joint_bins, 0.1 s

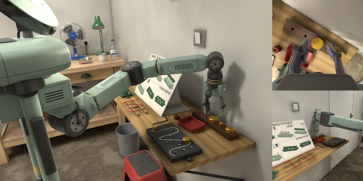R joints -16 103 87 70 86 94 112, 836 -199 82, 13 3 -99, 23 -97 0, 57. Torso joints 569. Base. Camera 32 -711 536, 54 76 -35, 80 -60 -6

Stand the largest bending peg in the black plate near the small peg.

128 128 128 128 128 128 128 120 128 128 128 128
